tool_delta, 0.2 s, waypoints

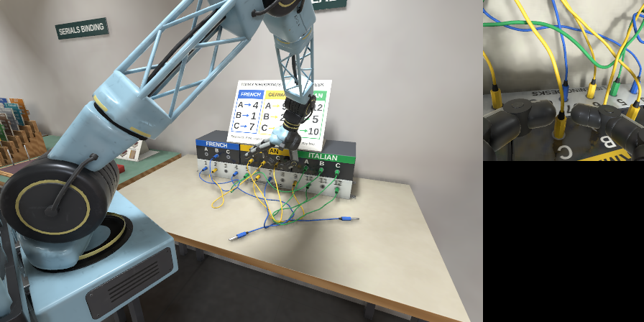R 130 372 907, -25 94 24, -89 -32 33, 14, tips 0 -20 159, 30 119 161, 0 18 160, -30 119 162. Base. Camera 501, -1 36 93, 100 2 0

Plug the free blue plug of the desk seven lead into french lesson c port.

R558457445508494517502t500499499i500505496m500502500r500506495
